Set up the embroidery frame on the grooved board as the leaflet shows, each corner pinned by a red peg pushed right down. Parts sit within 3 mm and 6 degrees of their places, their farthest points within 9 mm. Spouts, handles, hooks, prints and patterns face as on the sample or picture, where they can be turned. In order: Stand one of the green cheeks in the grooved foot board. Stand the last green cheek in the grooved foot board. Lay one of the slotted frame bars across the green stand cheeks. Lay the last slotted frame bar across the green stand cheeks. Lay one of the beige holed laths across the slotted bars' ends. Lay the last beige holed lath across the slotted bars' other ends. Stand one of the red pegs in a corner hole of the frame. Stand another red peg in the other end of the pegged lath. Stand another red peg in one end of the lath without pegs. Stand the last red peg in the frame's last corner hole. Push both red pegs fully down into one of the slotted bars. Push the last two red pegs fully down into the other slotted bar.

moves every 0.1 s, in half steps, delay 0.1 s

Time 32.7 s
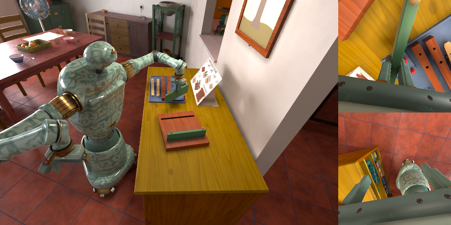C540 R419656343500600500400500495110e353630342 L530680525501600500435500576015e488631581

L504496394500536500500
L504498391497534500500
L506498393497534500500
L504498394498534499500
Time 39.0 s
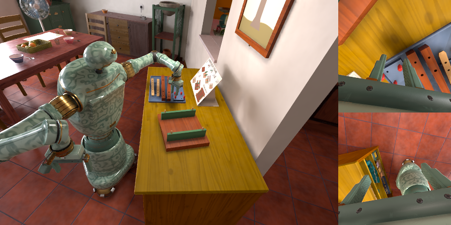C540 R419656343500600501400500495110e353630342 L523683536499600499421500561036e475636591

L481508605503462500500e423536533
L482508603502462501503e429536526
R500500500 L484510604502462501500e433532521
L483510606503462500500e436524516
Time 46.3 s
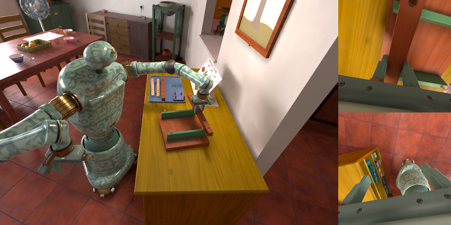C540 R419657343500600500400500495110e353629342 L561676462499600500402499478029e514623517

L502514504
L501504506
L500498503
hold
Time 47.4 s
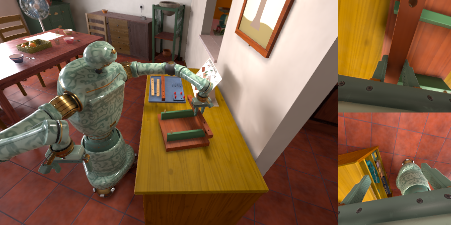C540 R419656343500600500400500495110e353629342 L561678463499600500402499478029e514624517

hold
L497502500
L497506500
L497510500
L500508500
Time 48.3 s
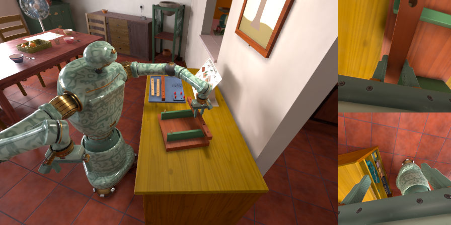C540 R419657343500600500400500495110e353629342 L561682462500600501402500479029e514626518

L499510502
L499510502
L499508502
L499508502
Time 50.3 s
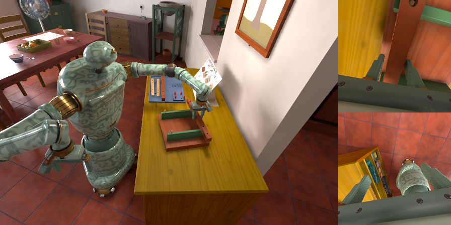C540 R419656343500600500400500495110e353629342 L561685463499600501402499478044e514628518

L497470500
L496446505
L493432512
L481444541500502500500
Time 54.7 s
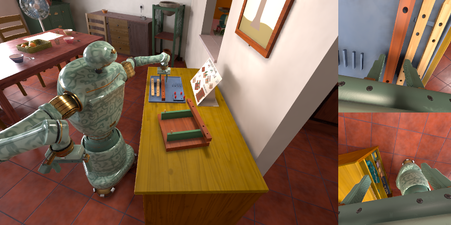C540 R419656343500600500400500495110e353629342 L502695590500600500400500496041e431657597

L502546501e497538488
L499542502e497534488
L500538500e496528489
L498532499e497522490
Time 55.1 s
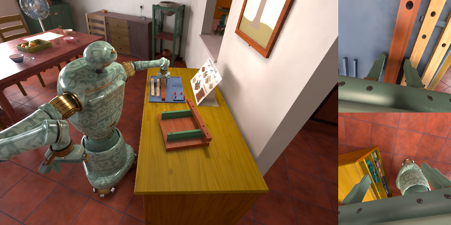C540 R419656343500600500400500495110e353629342 L502704590500600500400500496041e431664595

L498526499e497522490
L500514500
hold
hold
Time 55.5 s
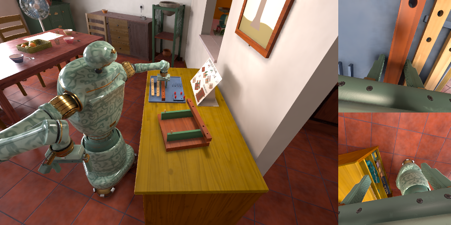C540 R419656343500600500400500495110e353629342 L502707590500600500400500496041e430667594

L498498499500500500460
hold
hold
hold
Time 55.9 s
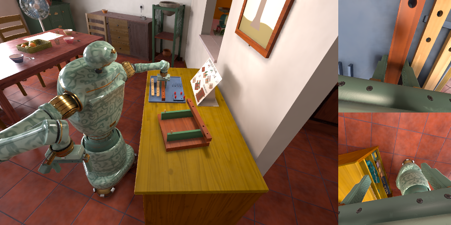C540 R419656343500600500400500495110e353629342 L502707590500600500400500496029e430667594

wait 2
L499486502
L499470502
L500448497
L501430488e511450519
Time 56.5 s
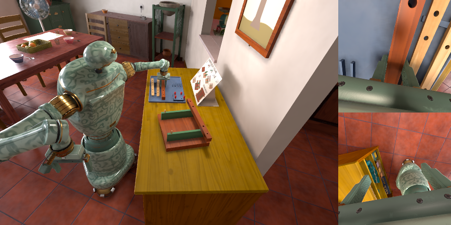C540 R419656343500600500400500495110e353629342 L502702590500600500400500496029e430662596

L503428464e516448518
L507438437500498500500e522446517
L507452414500496500500e533450513
L508460399e545458510
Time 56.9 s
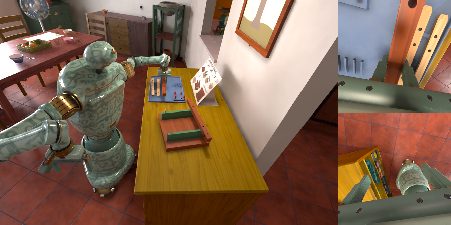C540 R419656343500600500400500495110e353629342 L503689578501600500400501494029e435651599

L508466397499498502500e551458507
L509466395499496502500e563456504
L510466393500496500500e572462498
L510464393498496499500e580466492
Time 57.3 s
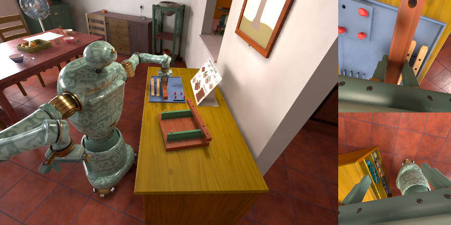C540 R419656343500600500400500495110e353629342 L505682556500600501400500492029e448643599

L507464394e592468481
L509466395497496500500
L510472393
L510476391500496500500
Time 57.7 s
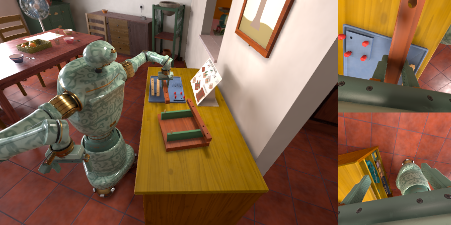C540 R419656343500600500400500495110e352629342 L506676534500600500401500489029e468636594

L510482391500496500500
L510488391498496499500
L510490391498496499500
L508490389498496499500
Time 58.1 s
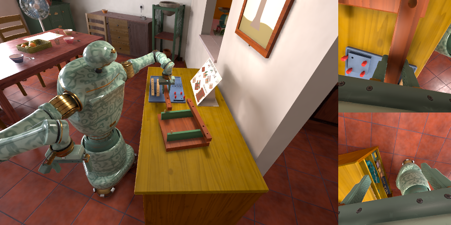C540 R419656343500600500400500495110e352629342 L508673511500600501401500486029e489631580

L509490388498496499500
L511490389e571472403
L511490389498496499500
L511488389
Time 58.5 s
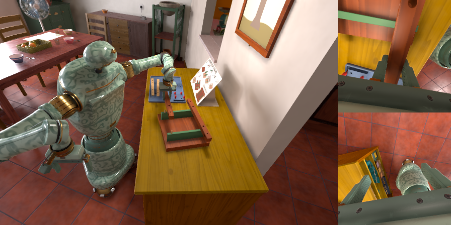C540 R419657343500600500400500495110e353629342 L510672488500600501401500483029e504625560

L511488389498496499500
L511490389498496499500
L510492391498496499500
L510496396498496499500
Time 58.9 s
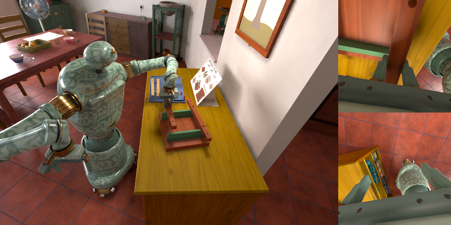C540 R419656343500600500400500495110e353629342 L511670465499600501402499481029e512622537

L509512418497496498500
L507530442
L506536469
L504530488
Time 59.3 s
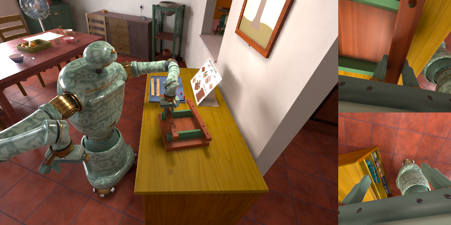C540 R419657343500600500400500495110e353629342 L512676451500600500402500479029e514624525

L501516498
hold
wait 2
L500500500
L500504500
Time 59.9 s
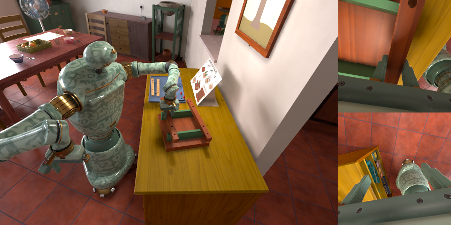C540 R419656343500600500400500495110e353629342 L512678451500600499402500479029e514626525

L499508502
L499510502
L499510502
L500510500
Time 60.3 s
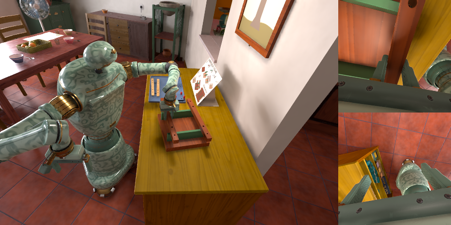C540 R419656343500600500400500495110e353629342 L512680451500600499402500479029e514627525

L500510500
L499510502
L499508502
L499508502500498500500
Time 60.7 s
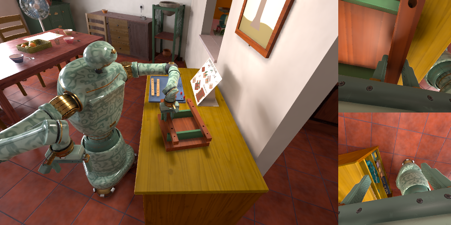C540 R419657343500600500400500495110e353629342 L513683451500600500402500479029e514629525

L498510499
L500510500
L499510502502500501500
L499510502
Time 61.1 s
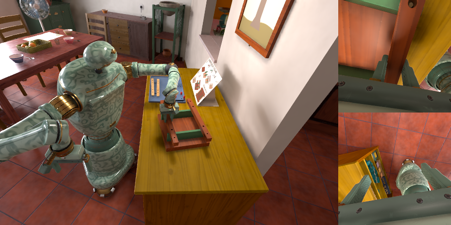C540 R419656343500600500400500495110e353629342 L512685451500600500402500478029e515630525

L499512502
L500498500500500500500
hold
hold
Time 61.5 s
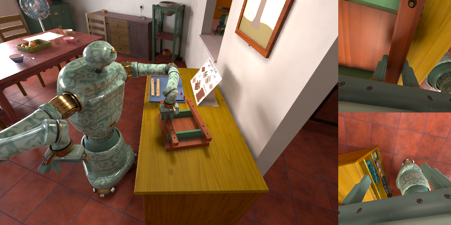C540 R419657343500600501400500495110e353629342 L512685451500600500402499479029e515630524

L499498502
hold
hold
L499498502500500500515
L499500502
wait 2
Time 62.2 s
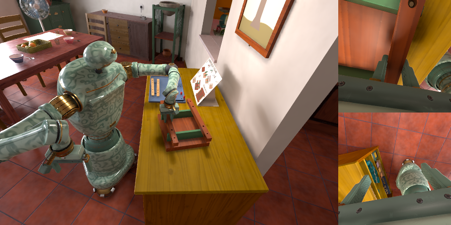C540 R419656343500600500400500495110e353629342 L512685451500600500402500478029e515630525

hold
hold
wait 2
L500488500
L500476500
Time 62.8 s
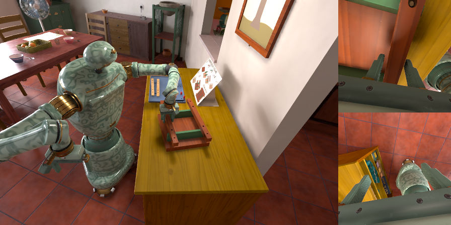C540 R419656343500600500400500495110e353629342 L512685451500600500402499478044e515630525

L499456502
L499446502
L499452502
L498466499
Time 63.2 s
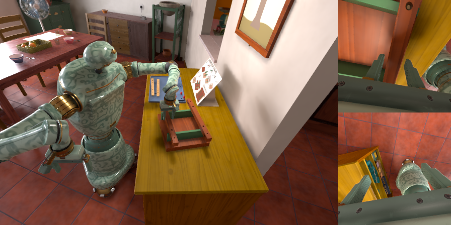C540 R419656343500600500400500495110e353629342 L512676452500600499402500478044e514624525

L498482499
hold
hold
hold
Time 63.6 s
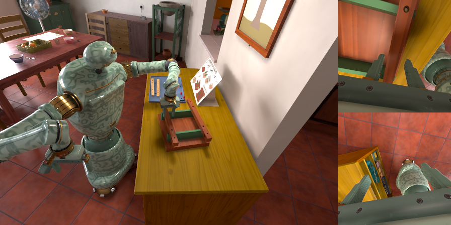C540 R419656343500600500400500495110e353629342 L512673451500600500402500478044e514622524

B497501502
B487503506
B473507513
B459510519
B449512524
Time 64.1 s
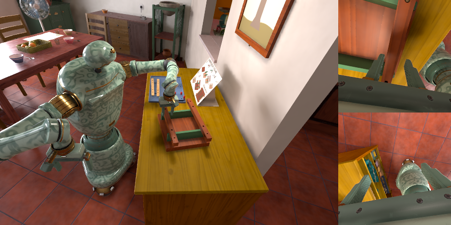C540 R417657349500600501400500492110e350629348 L508673459499600500403499476044e504622536

L498498503 B443513527
B441514528
B442514528
B447513525
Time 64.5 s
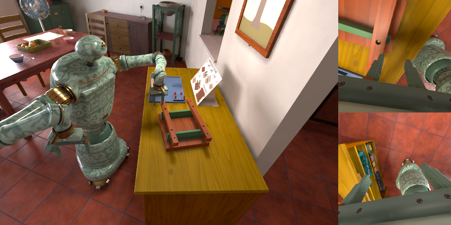C540 R407656371500600500401500484110e341629362 L487673489500600499405500468044e481622561

B456510521
B468508515
B482504508
L504502498502500501500
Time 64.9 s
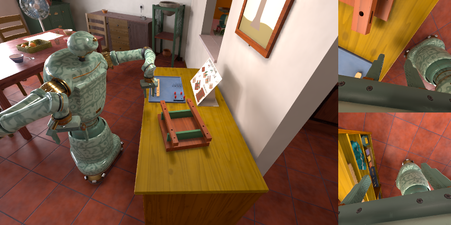C540 R401656381500600500402500479110e336629370 L476673503500600499407500463044e466622575

hold
hold
hold
hold
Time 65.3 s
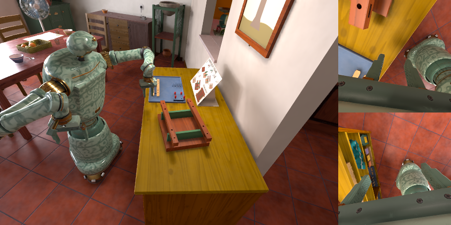C540 R401657381500600501402500479110e336629369 L476673503499600500407499463044e466622575

hold
hold
L500502513500502500500
L499506527500504500497
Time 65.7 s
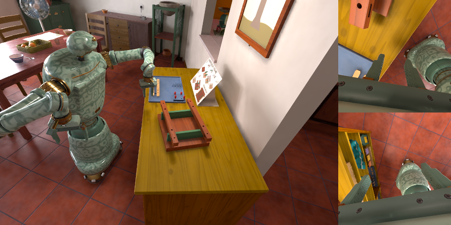C540 R401657381500600501402500479110e336629369 L476673503499600500407499463044e465623576

L502516550500508500500
L506522571500510500500
L506528589500512500500
L505530598500514500496
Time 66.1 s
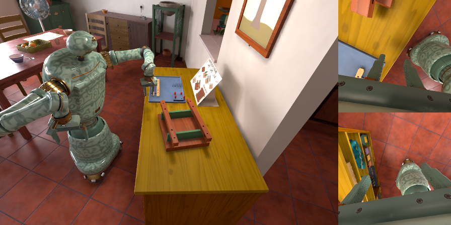C540 R401657381500600501402500479110e336629369 L477678517500600500405500470041e462627589

L505532601500516500500
L505532601500516500500
L506532602500514500500
L506530599501514498496
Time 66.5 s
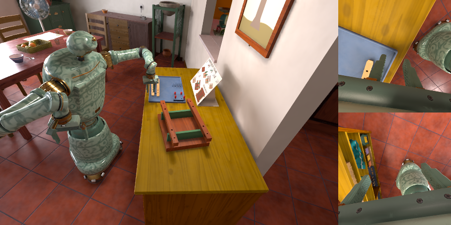C540 R401656381500600501402500479110e336629369 L479684536500600499402500480037e453633607

L505528593503514500500
L504524582502512501500
L504518559500508500500
L502512537500506500500
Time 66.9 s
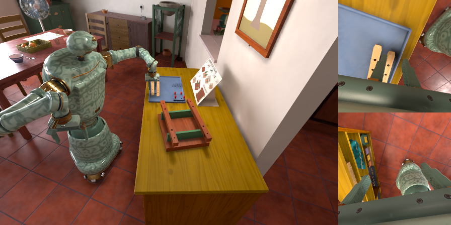C540 R401656381500600501402500479110e336629369 L480689554500600499401500489033e443637618

hold
L501500506
hold
hold
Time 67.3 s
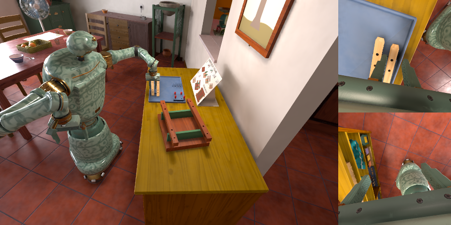C540 R401656381500600500402500479110e336629369 L480691558500600499400500491033e441637620

L500510500
L500522500501500498500
L500536500
L500544500
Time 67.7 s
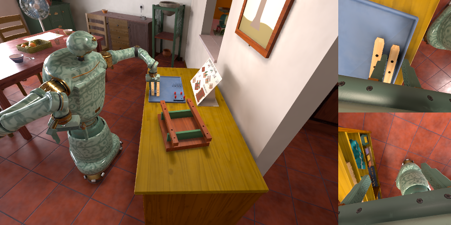C540 R401656381500600500402500479110e336629369 L481695558500600500400500491033e441638619

L500546500
L500542500
L500534500
L499524502
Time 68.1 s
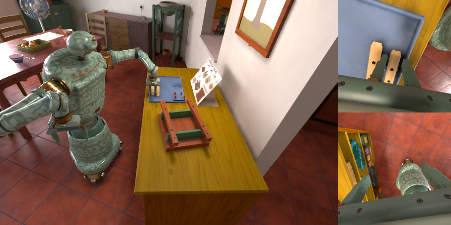C540 R401656381500600500402500479110e336629369 L481704558500600500400500491033e442641619

L499514502
hold
hold
hold
L498498499500500500467
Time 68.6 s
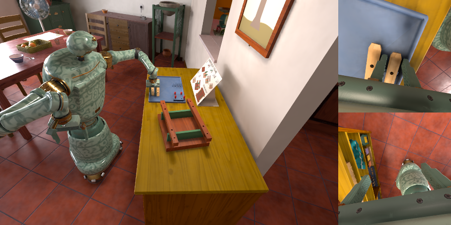C540 R401656381500600500402500479110e336629369 L481706558500600500400500491033e442642619

hold
hold
hold
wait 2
L500486500
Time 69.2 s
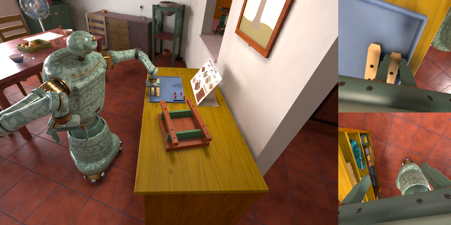C540 R401656381500600500402500479110e336629369 L481706558500600500400500491023e442642619

L500470500
L497446498500502500500
L492430491500506500500
L478436467500516500500
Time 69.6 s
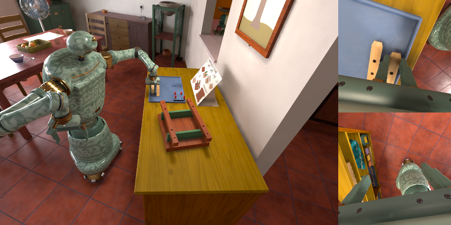C540 R401656381500600500402500479110e336629369 L480696557501600500400501493023e442639619

L462450445502526501500
L452468429502534501500
L448476424500538500500
L447482422500540500500
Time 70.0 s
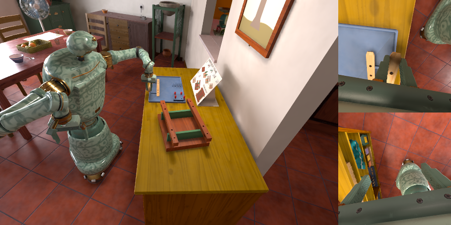C540 R401657381500600500402500479110e336629369 L471688543501600500401501515023e448637613

L446480420500540500500
L446482420499538502500
L448482421499538502500
L447482422499538502500
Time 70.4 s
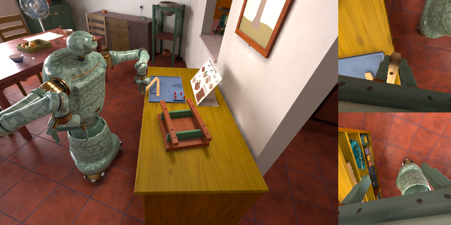C540 R401656381500600500402500479110e336629369 L460684526501600500410501543023e458635599

L447480422500540500500
L447480422500540500500
L448482421500538500500
L448482421499538502500
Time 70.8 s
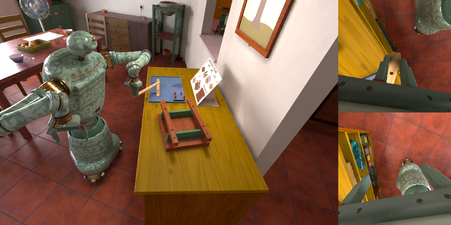C540 R401656381500600500402500479110e336629369 L448680510501600500425500567023e465631580

L448480421499538502500
L448480421500538500500
L448480421500538500500
L448482421500540500500
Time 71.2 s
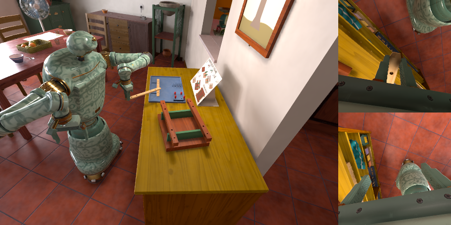C540 R401656381500600500402500479110e336629369 L437677493500600501447499585023e468628559

L447484422497540500500
L450498425497536500500e486516408
L456518433497532500500
L476538453500524500500
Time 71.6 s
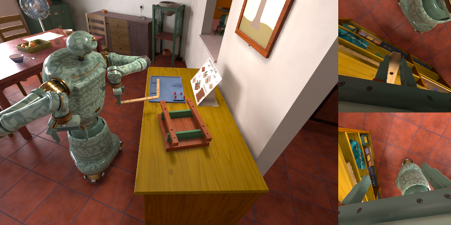C540 R401657381500600500402500479110e336629369 L426677478500600500472500596023e465630539

L498544473500514500500
L516532492498506499500
L523512503
L516500505
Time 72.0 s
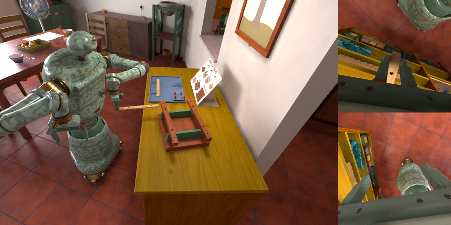C540 R401656381500600500402500479110e336629369 L428683475500600500478500598023e464636537

L506498502500500500500
hold
hold
L502500501
L506498502
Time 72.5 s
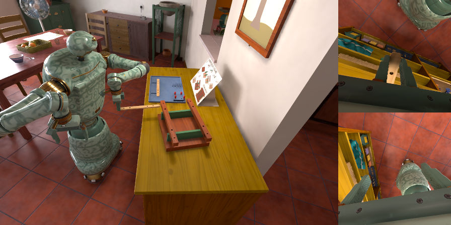C540 R401656381500600501402500479110e336629369 L429683475500600500478500598023e464637538

L508498503
L510498503
L510498503
L510498503
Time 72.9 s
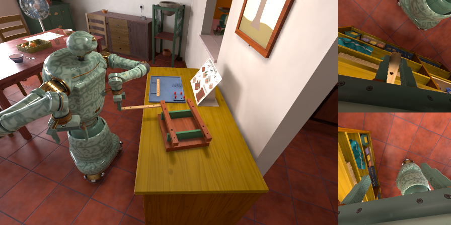C540 R401656381500600501402500479110e336629369 L431683475500600500478500598023e465637539

L512498504
hold
hold
L500500500
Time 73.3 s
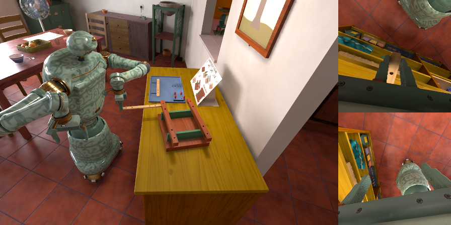C540 R401656381500600501402500479110e336629369 L433683476500600500478500598023e465637540

hold
hold
L506498502
L516498505
L537498511
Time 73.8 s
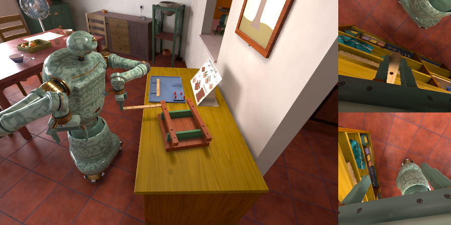C540 R401656381500600501402500479110e336629369 L435683476500600500478500598023e465637541

L556500513e507516533
L570500517e506518538
L575500518e506514535
L575498518e504510534
